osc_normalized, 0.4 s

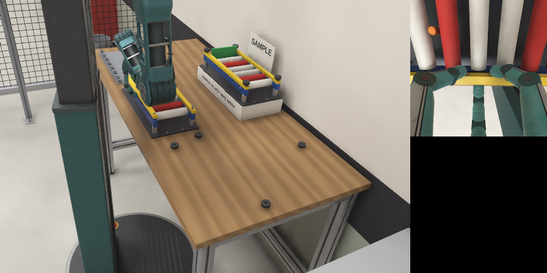R 59 265 82, 8 3 -100, -25 -97 -5, 33, tips 0 -30 153, 26 15 153, -13 7 154. Base. Camera 16 -981 756, 20 80 -57, 98 -19 7

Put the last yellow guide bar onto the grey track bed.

[-0.005, -0.003, -0.049, 0.000, 0.000, 0.000, 0.77, 0.000, 0.016, -0.009, -0.012, -0.008, 0.000, 0.050, -0.029, -0.032, 0.000, 0.000, 0.000]
